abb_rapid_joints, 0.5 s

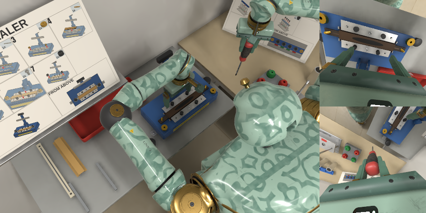R joints 152 53 -114 113 -96 118 -123, 408 -255 279, 1 0 -100, 66 75 1, 29. L joints 112 12 -97 96 -111 102 -122, 458 0 111, -1 0 -100, -13 99 1, 104. Torso joints 268. Base. Camera 1 392 1096, 41 -27 -87, -55 -83 1
T_ROB_R: MoveAbsJ [152.0,53.3,-114.1,113.3,-96.0,117.9,-123.0], vmax, fine, tool0;
T_ROB_R: g_MoveTo 28.6;
T_ROB_L: MoveAbsJ [111.7,12.3,-97.1,95.7,-110.8,102.1,-122.3], vmax, fine, tool0;
T_ROB_L: g_MoveTo 104.0;
Set_torso [267.7];
Set_base [0.0,0.0,0.0];

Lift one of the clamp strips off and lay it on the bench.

T_ROB_R: MoveAbsJ [153.6,60.7,-115.5,110.1,-105.7,128.5,-128.7], vmax, fine, tool0;
T_ROB_R: g_MoveTo 0.4;
T_ROB_L: MoveAbsJ [111.4,8.7,-97.4,91.3,-111.1,101.7,-123.8], vmax, fine, tool0;
Set_base [0.1,-0.1,0.0];
